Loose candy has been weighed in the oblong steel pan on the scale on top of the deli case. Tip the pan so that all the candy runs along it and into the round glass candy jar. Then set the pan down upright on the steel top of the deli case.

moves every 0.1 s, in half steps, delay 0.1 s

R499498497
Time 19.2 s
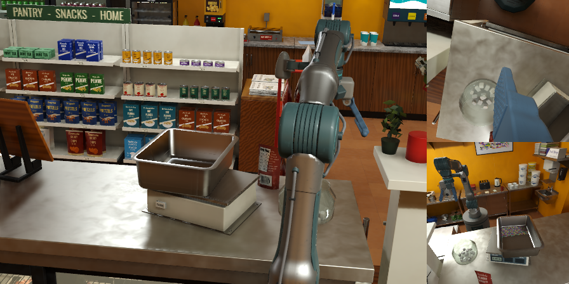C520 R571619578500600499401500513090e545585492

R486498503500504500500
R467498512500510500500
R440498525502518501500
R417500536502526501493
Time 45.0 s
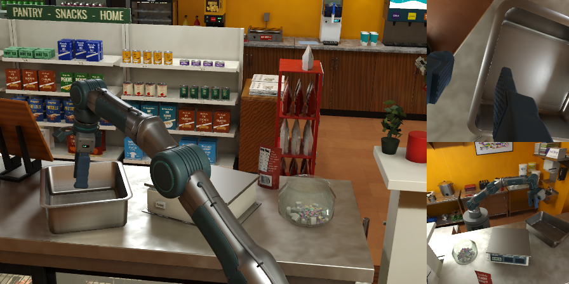C520 R409662608482598511474485595048e485623535

R510498495
hold
hold
hold
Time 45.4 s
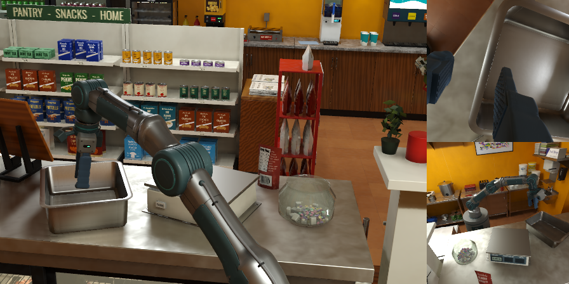C520 R410662608482598511474485595048e486622534

hold
R505498496
hold
hold
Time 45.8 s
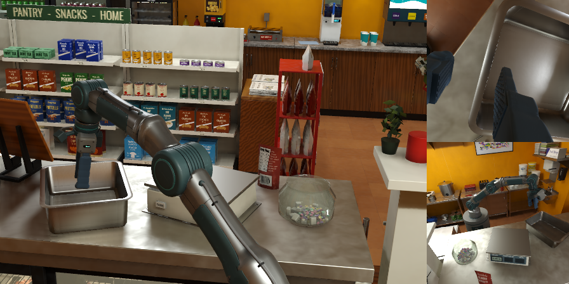C520 R410663608482598511474485595048e486622534

hold
hold
hold
hold
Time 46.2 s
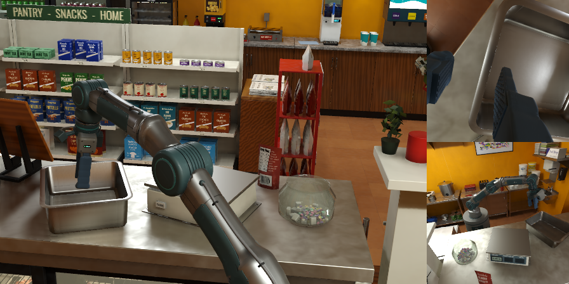C520 R410663608482598511474485595048e486622534

hold
hold
hold
hold
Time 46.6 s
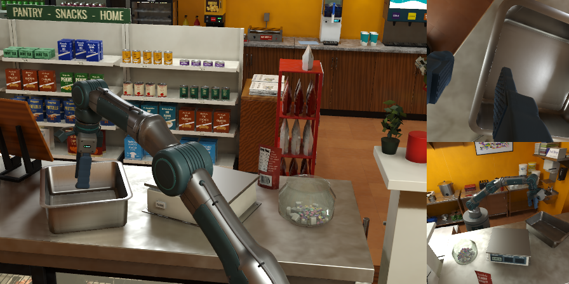C520 R410663608482598511474485595048e486622534

done
